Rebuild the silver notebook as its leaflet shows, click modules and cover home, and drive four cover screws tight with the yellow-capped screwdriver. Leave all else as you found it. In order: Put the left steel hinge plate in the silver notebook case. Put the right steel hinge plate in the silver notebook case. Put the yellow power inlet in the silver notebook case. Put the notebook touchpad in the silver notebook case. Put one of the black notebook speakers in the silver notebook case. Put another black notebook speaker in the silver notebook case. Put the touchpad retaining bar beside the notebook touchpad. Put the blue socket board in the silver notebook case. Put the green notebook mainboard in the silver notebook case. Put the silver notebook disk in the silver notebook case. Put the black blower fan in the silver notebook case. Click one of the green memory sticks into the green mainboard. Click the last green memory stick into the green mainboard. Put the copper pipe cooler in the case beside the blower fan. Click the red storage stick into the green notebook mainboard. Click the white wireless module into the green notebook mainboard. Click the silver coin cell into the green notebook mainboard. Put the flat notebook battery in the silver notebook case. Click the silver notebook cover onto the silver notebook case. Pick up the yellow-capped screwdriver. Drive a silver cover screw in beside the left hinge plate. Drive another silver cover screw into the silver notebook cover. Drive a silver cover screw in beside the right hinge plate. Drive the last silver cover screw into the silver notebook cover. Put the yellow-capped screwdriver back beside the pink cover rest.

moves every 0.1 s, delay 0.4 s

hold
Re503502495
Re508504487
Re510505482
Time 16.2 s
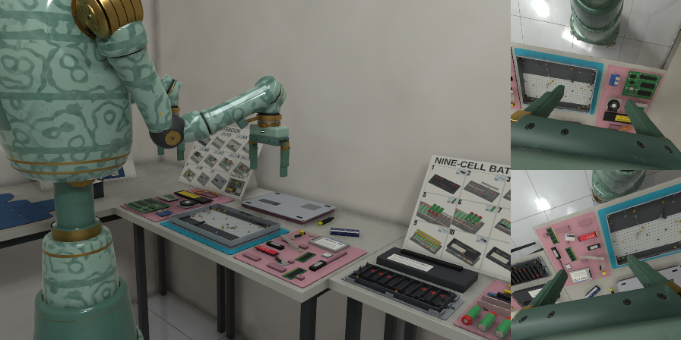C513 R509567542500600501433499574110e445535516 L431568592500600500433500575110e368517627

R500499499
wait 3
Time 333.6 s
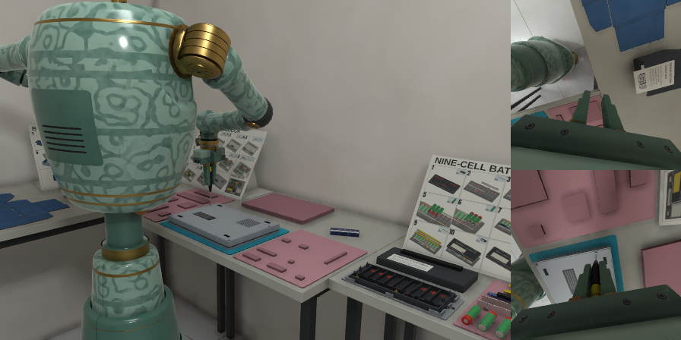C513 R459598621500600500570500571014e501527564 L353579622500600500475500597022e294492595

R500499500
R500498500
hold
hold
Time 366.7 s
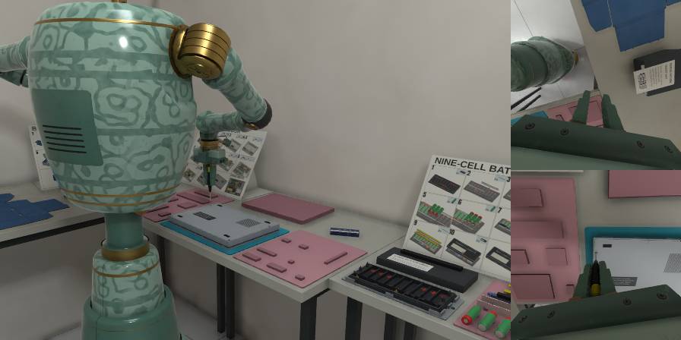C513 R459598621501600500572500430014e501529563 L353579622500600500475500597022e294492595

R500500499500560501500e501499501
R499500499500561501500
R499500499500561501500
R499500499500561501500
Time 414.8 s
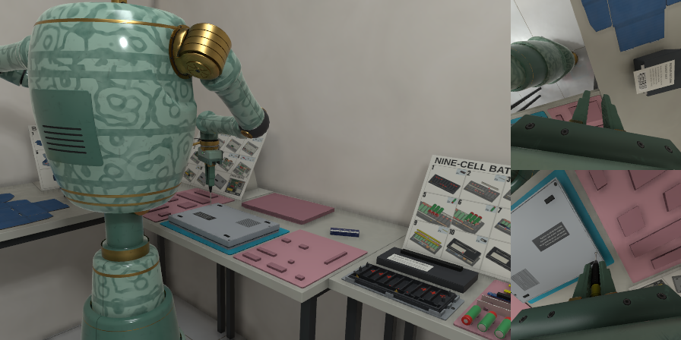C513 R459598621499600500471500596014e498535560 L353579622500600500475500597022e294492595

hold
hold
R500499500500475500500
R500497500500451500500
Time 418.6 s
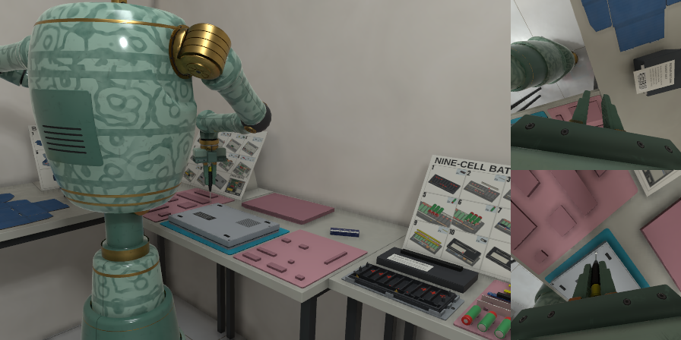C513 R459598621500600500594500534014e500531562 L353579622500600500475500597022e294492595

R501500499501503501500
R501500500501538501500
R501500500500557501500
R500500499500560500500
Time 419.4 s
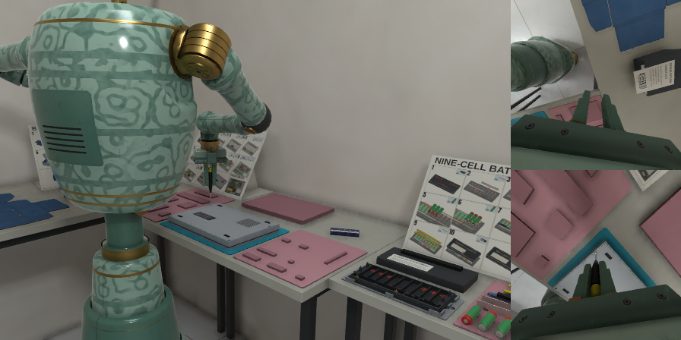C513 R459598621500600501600500492014e500531562 L353579622500600500475500597022e294492595

R500500499500560500500e500498501
R500500499500561500500
R501499499500561500500
R500500499500562500500
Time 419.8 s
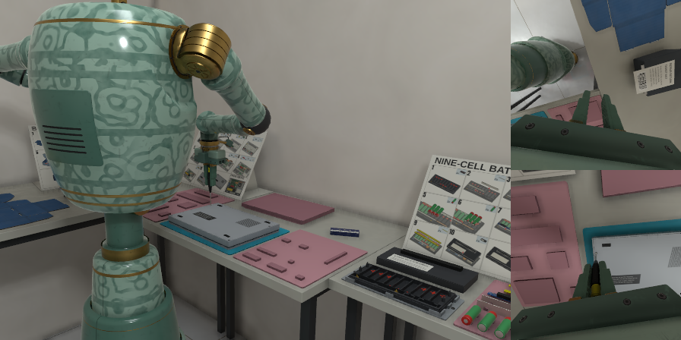C513 R459598621500600500566500425014e499532561 L353579622500600500475500597022e294492595

R500500500500561499500
R499499500501561499500
R499500499501561500500
R500500499501561501500
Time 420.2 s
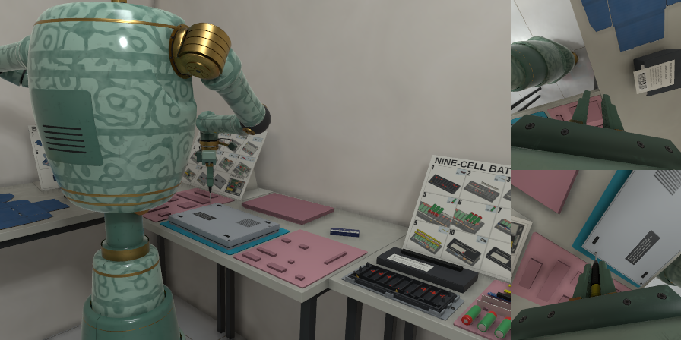C513 R459598621500600500472500404014e499532561 L353579622500600500475500597022e294492595

R500500499501561501500
R500500499501561501500
R500499500500560501500
R500499500500560501500
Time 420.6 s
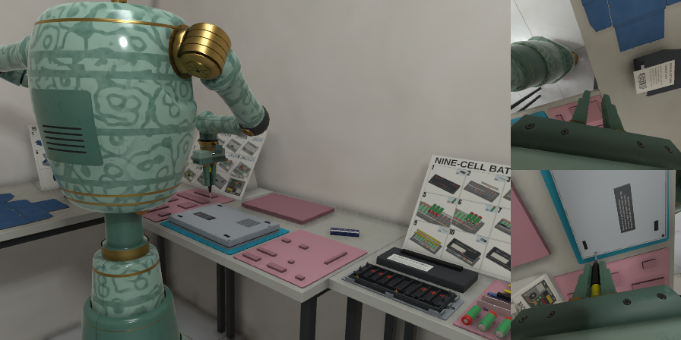C513 R459598621500600500408500462014e499533561 L353579622500600500475500597022e294492595

R500500500500561500500
R500500500500561500500
R500500500500560500500e500500501
R500500500500558500500
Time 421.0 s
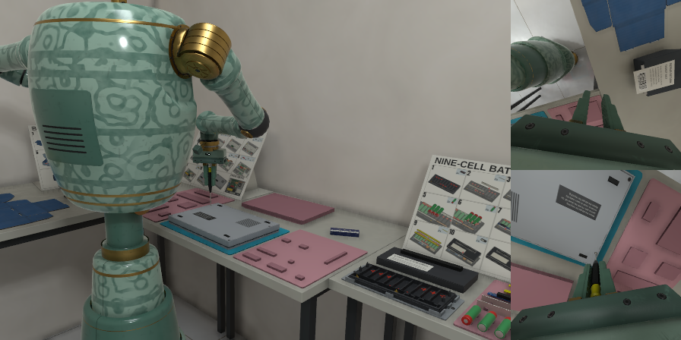C513 R459598621499600500407499537014e498534560 L353579622500600500475500597022e294492595

R500500500500539500500
hold
hold
hold
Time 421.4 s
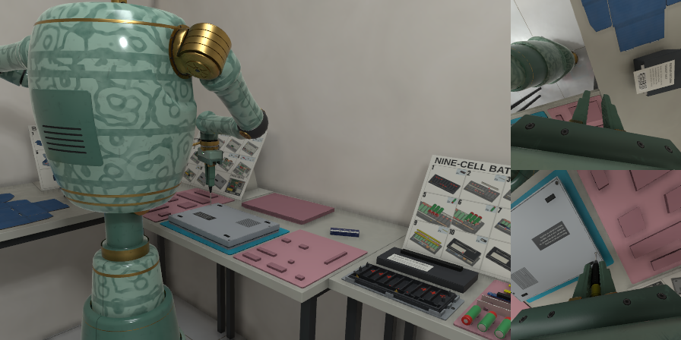C513 R459598621500600499477500597014e498535560 L353579622500600500475500597022e294492595

R500500500500500500500
hold
hold
R500498499500475500500
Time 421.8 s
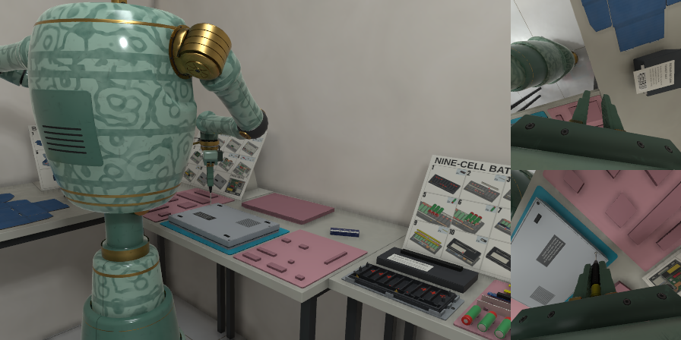C513 R459598621500600500482500598014e498535560 L353579622500600500475500597022e294492595

R500497499500451500500
R500497499500440500500
R499498499499440500500
R500499500499440500500
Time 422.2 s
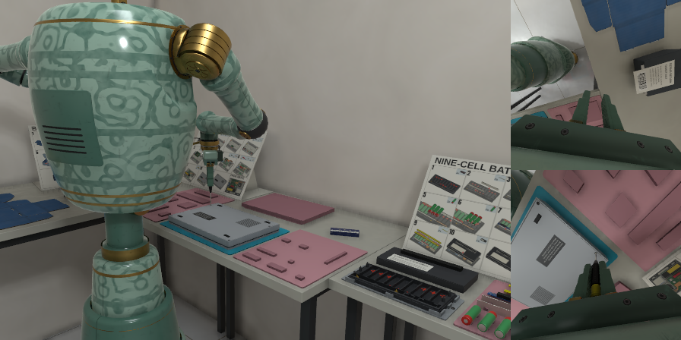C513 R459598621500600499470500595014e498535560 L353579622500600500475500597022e294492595

R500499500500440500500
R500499500500440500500
R501499499500439500500
R501500499500440500500
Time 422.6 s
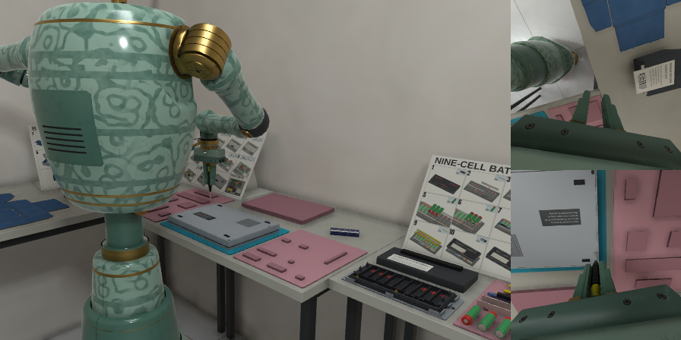C513 R459598621500600499407500538014e499534561 L353579622500600500475500597022e294492595

R501500500500439500500
R501500500500439499500
R501500500500439499500
R500499500499439500500
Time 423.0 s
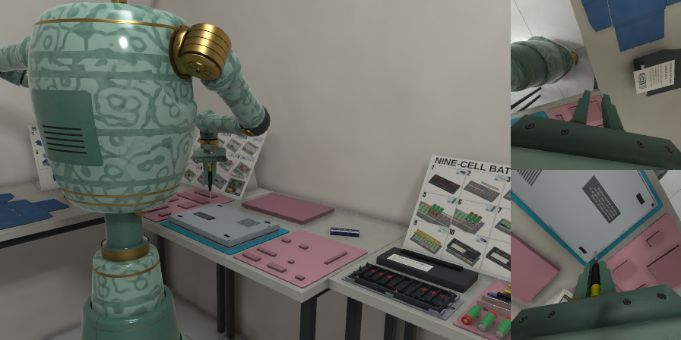C513 R459597621500600500412500452014e500533561 L353579622500600500475500597022e294492595

R500499500499439500500
R500499500500439500500
R500500500500444500500
R500500500500464500500
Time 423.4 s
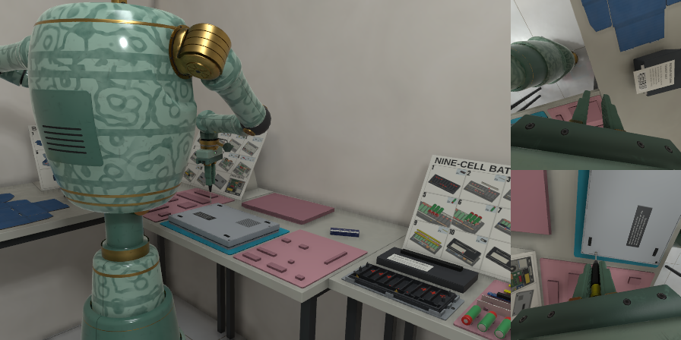C513 R459598621500600500482500402014e500532561 L353579622500600500475500597022e294492595

R499500500500486500500
R500499500
hold
hold
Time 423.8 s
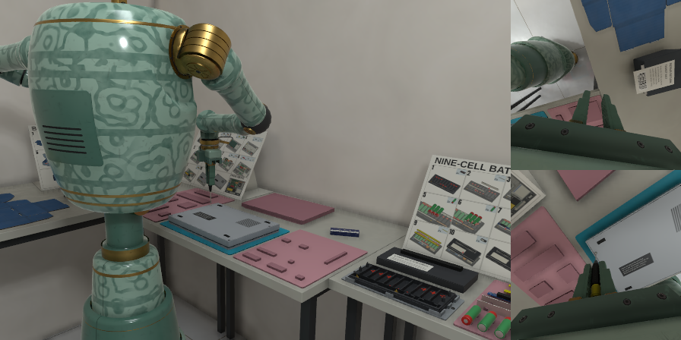C513 R459598621500600500553500415014e500532562 L353579622500600500475500597022e294492595

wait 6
R500500500500475500500
R499500500500450500500
R499500500500440499500
R500501499500439499500
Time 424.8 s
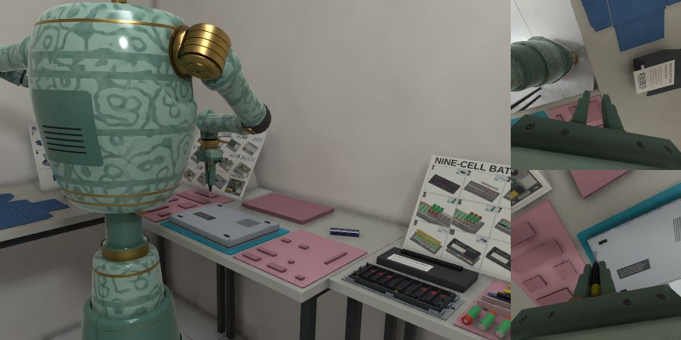C513 R459598621500600500555500417014e500532562 L353579622500600500475500597022e294492595

R500501499500440500500
R500501500499440500500
R499500500500440500500
R499500500500448500500
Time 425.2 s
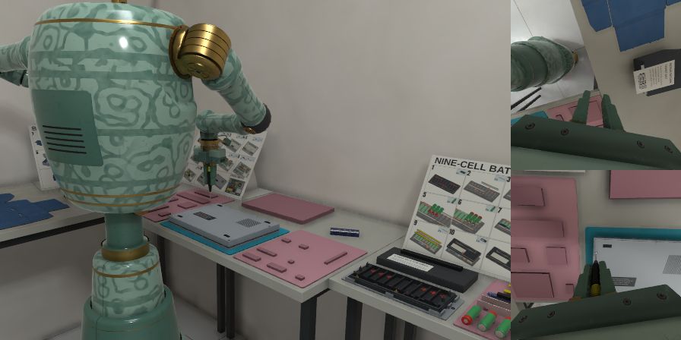C513 R459598621501600500598499481014e500531562 L353579622500600500475500597022e294492595

R501500499500489500500
R501500499500533501500
R501500500500556501500
R500500500500559500500
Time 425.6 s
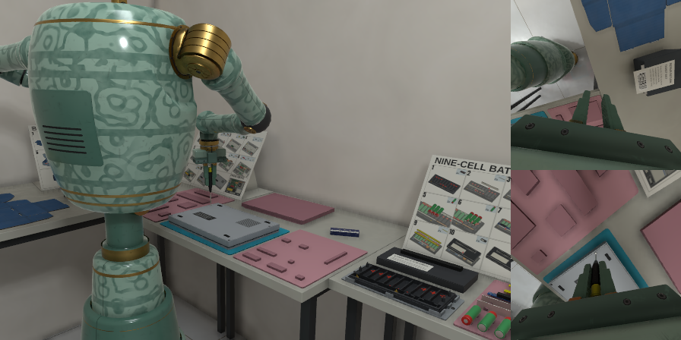C513 R459598621500600501584499554014e500531562 L353579622500600500475500597022e294492595

R500500500500560500500
R500500499500560500500
R500499499500560500500
R500500499500560500500
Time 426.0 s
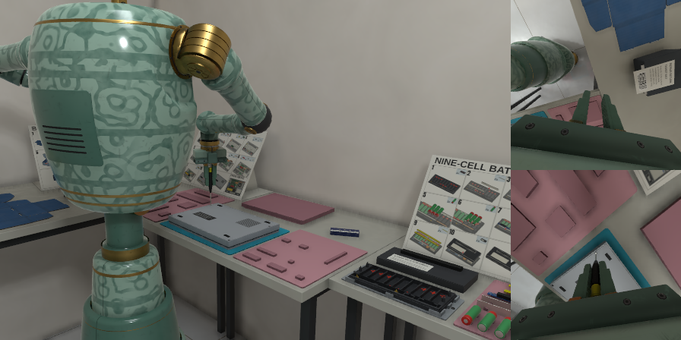C513 R459598621500600500600500501014e500532562 L353579622500600500475500597022e294492595

R500500500500561500500
R500500500500561499500
R500499499501561499500
R500499499501561500500
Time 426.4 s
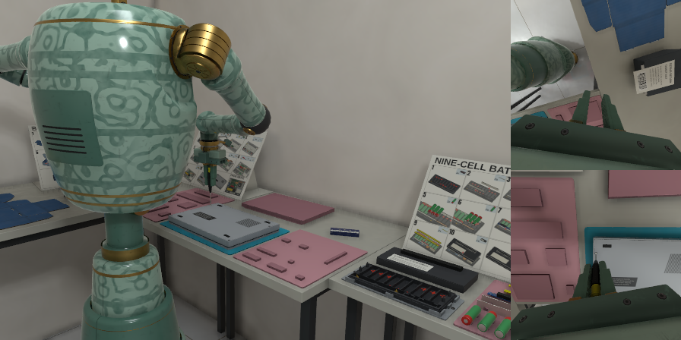C513 R459598621500600500564500423014e499532561 L353579622500600500475500597022e294492595

R500500499501561500500
R500500499501561500500
R500500499501561501500e501500499
R500500499501561501500
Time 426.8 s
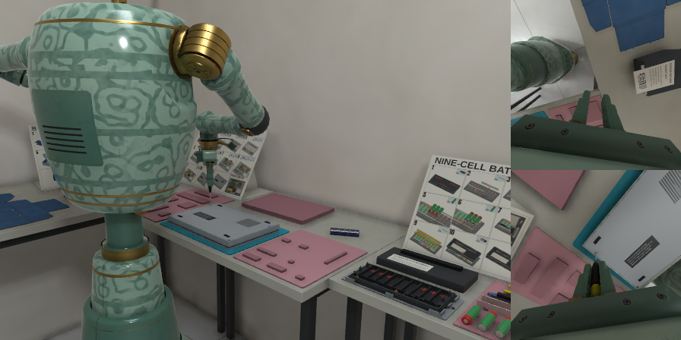C513 R459598621501600500492500400014e499533561 L353579622500600500475500597022e294492595

R500500500500561501500
R499500500500561501500
R499500500500561501500
R500500500500560500500
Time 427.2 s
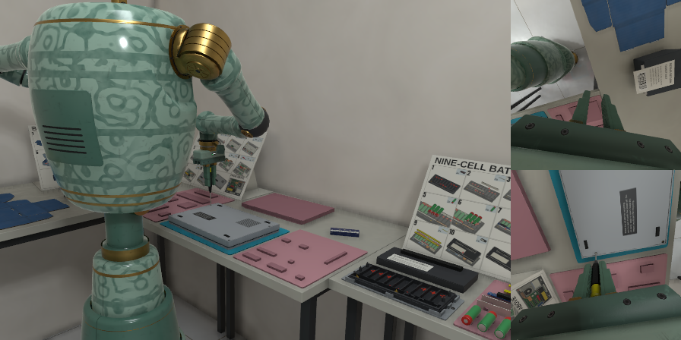C513 R459598621500600500417500444014e499534561 L353579622500600500475500597022e294492595

R500499500500560500500
R500499500500561500500
R500500500501561500500
R500500500501557500500
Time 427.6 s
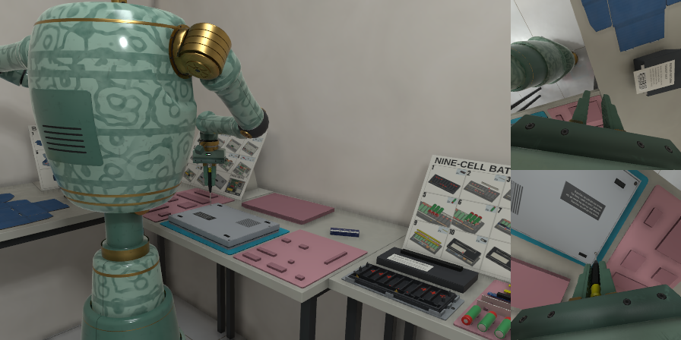C513 R459598621500600500404500529014e498535560 L353579622500600500475500597022e294492595

R500499500500536500500
R499500500500514500500
R500500500
R500500499
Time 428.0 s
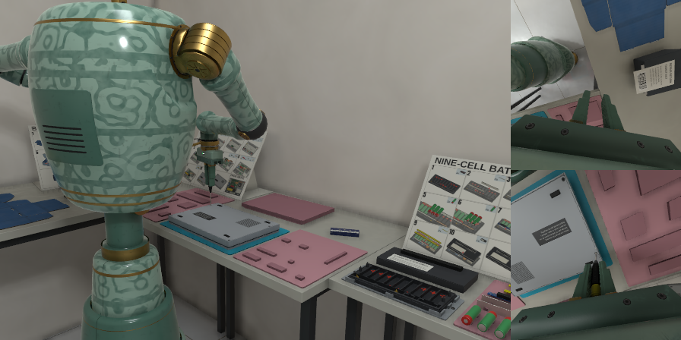C513 R459598621500600500462500592014e497536559 L353579622500600500475500597022e294492595

hold
hold
hold
R500498499500476500500
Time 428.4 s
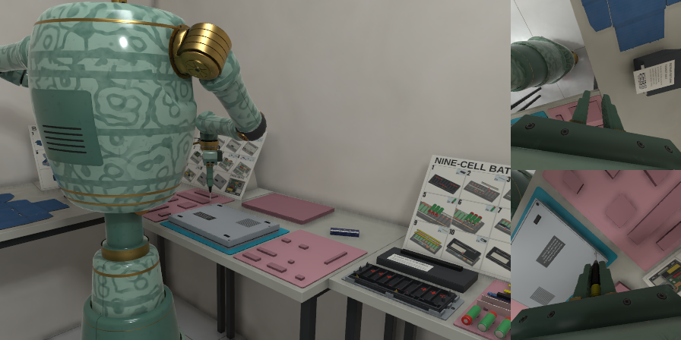C513 R459598621500600500483500599014e497536559 L353579622500600500475500597022e294492595

R500497499500451499500
R500497499500440499500
R500498500499439500500
R500499500499440500500
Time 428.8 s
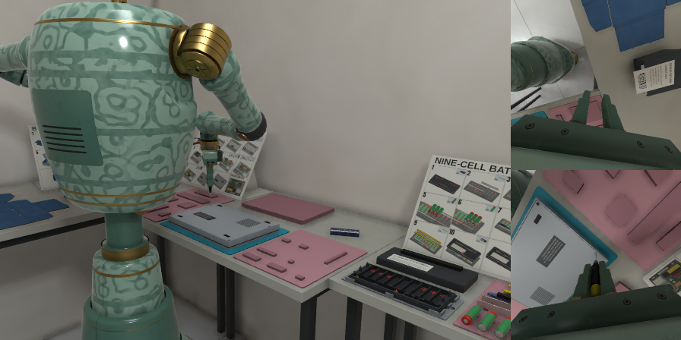C513 R459598621500600500480500598014e497536559 L353579622500600500475500597022e294492595

R500499500499440500500
R500499499500440500500
R501499499500440500500
R501500499500439500500
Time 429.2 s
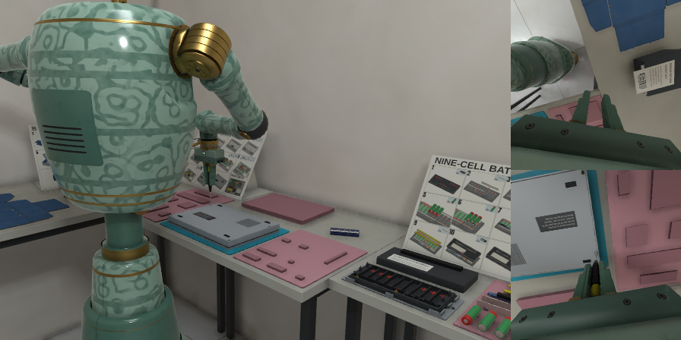C513 R459598621500600500412500548014e498535560 L353579622500600500475500597022e294492595

R501500500499439500500
R501500500499440500500
R500499501500440500500
R500499500500439499500
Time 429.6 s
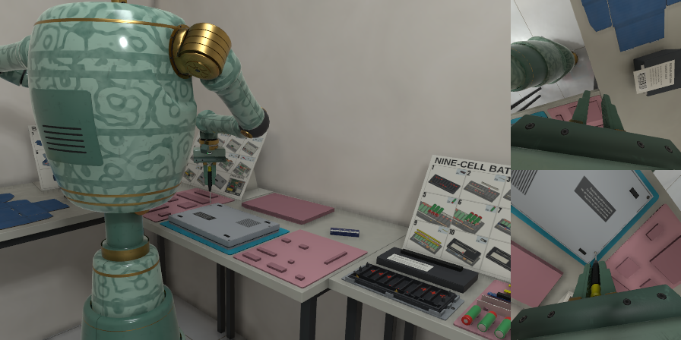C513 R459598621500600500412500452014e499534560 L353579622500600500475500597022e294492595

R500499500500439499500
R500500500500439500500
R500500500499439500500
R500500500500439499500
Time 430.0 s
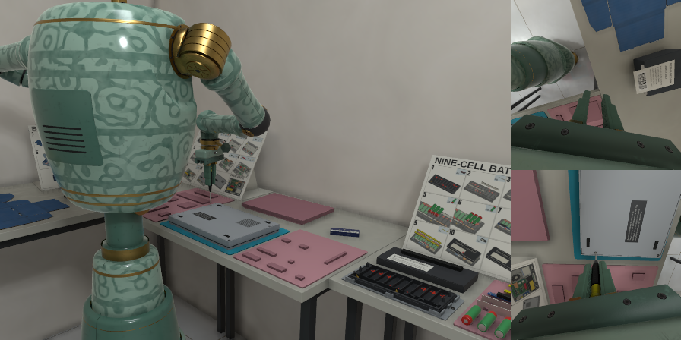C513 R459598621500600500470500405014e499533561 L353579622500600500475500597022e294492595

R500499500500440500500
R500499500500439500500
R500499500500439500500
R500500500500439500500
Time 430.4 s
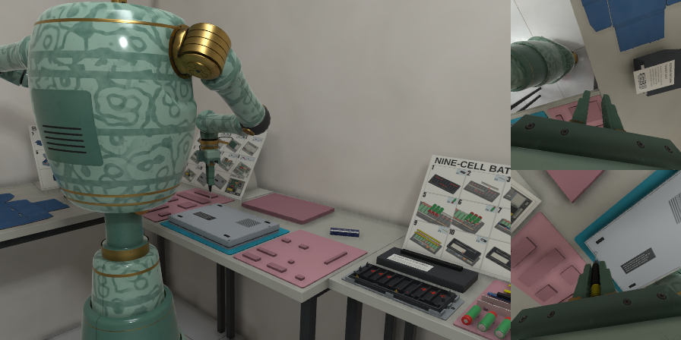C513 R459598621500600499556499417014e499532562 L353579622500600500475500597022e294492595

R500500499500444500500
R500500499500464500500
R500499500500486500500
hold
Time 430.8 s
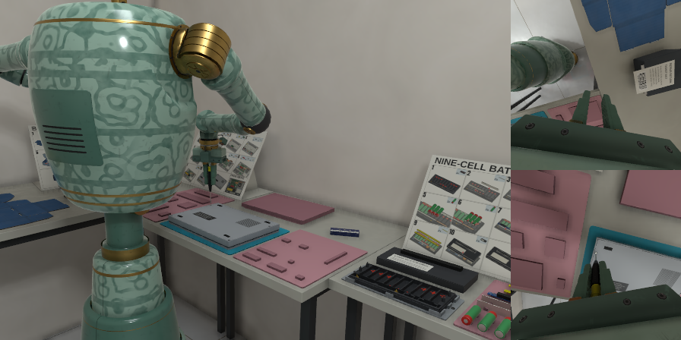C513 R459598621500600501600500502014e500531562 L353579622500600500475500597022e294492595

hold
R499500499500500500500
hold
hold
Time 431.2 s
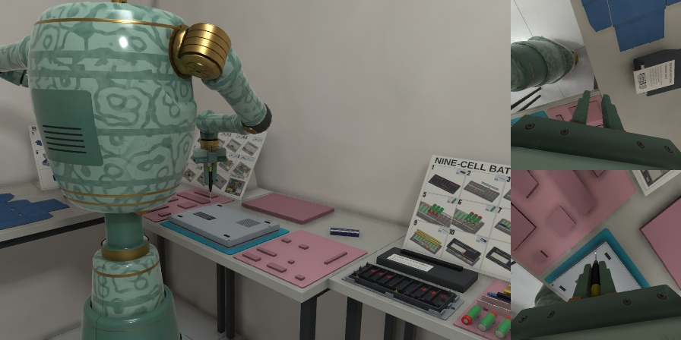C513 R459598621500600501594500533014e500531562 L353579622500600500475500597022e294492595

hold
hold
R500501500500487500500
R500502500500474500500
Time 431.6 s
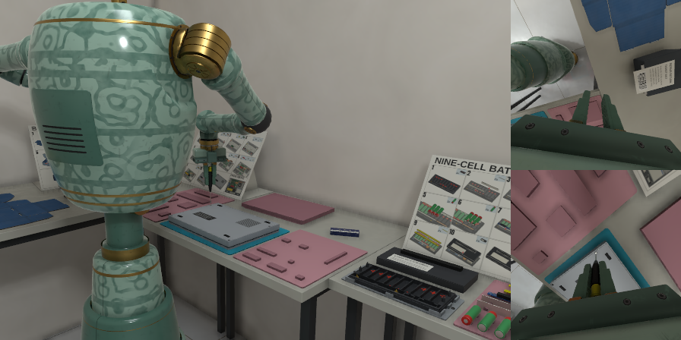C513 R459598621500600501594500534014e500531562 L353579622500600500475500597022e294492595

R500502500500469500500
R500501499499476500500
R501500499499507500500
R501500500500540500500
R501500500500558500500
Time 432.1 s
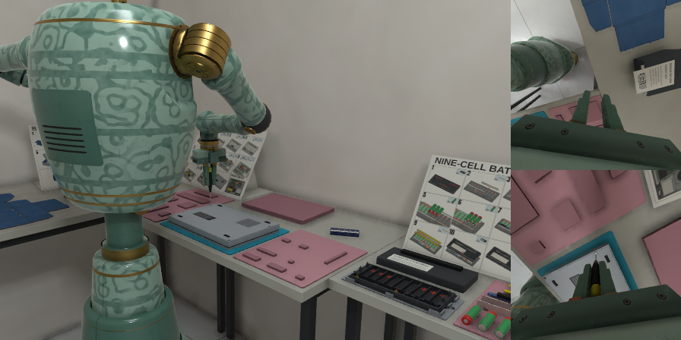C513 R459599621500600501577500563014e500531562 L353579622500600500475500597022e294492595

R500500500500561500500
R500500500501560500500
R500500499501561499500
R500500499501561499500
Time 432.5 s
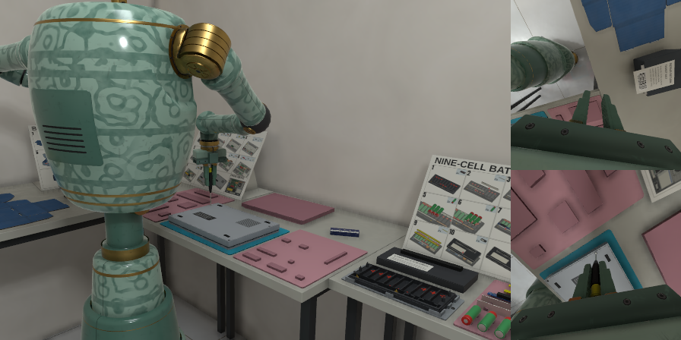C513 R459599621500600500597500523014e500532562 L353579622500600500475500597022e294492595

R500500499501561500500
R500500499501561501500
R500500499501560501500
R500500499500560501500
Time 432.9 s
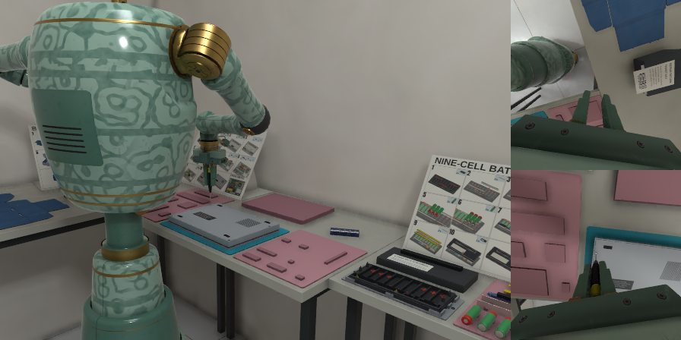C513 R459599621501600500579500439014e499532561 L353579622500600500475500597022e294492595

R500500499500561501500e500499501
R500499500500562501500
R501499500500561500500
R500500499500560500500
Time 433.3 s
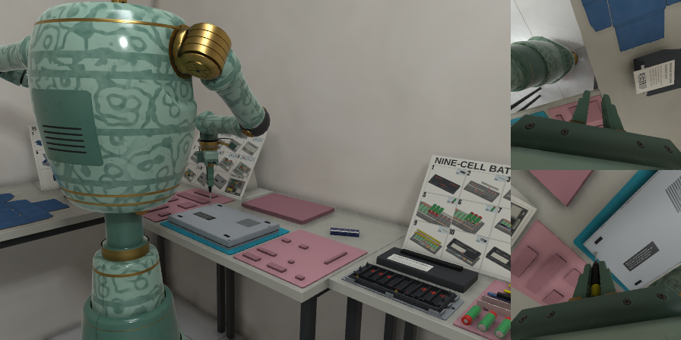C513 R459599621500600501503501400014e499534560 L353579622500600500475500597022e294492595

R499500499500560500500
R499500500500561500500
R500500500500561500500
R500500500500561500500
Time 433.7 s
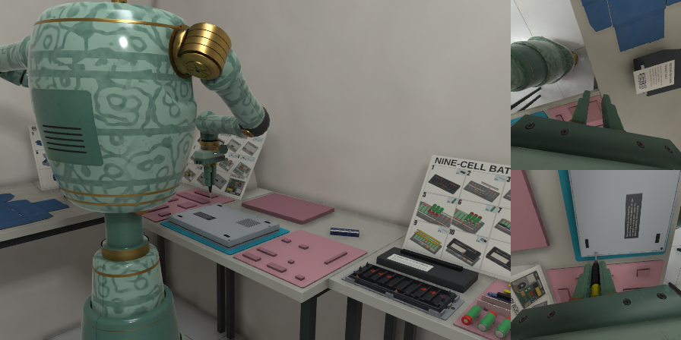C513 R459599621500600500417500444014e499534560 L353579622500600500475500597022e294492595

R500500500501560500500
R500500500501561500500
R500500500501561500500
R499500500501561500500
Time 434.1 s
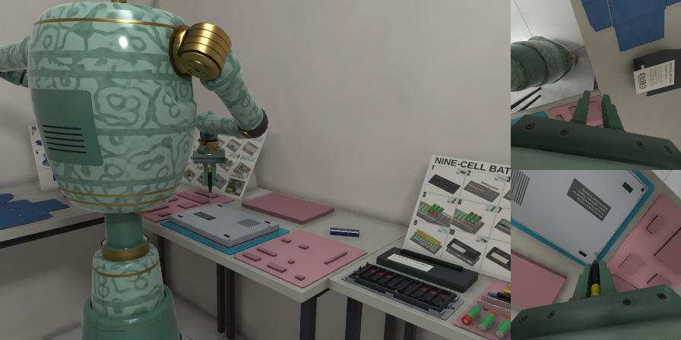C513 R459599621500600499404500529014e498535560 L353579622500600500475500597022e294492595

R499500500501557500500
R500500499501536500500
R500499499500514500500
hold
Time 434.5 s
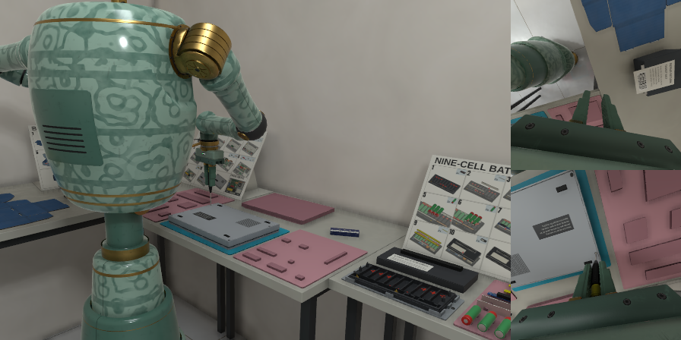C513 R459599621500600500453500588014e497536559 L353579622500600500475500597022e294492595

R500500500
R500500500500496500500
R500498500500476500500
R500497499500453500500
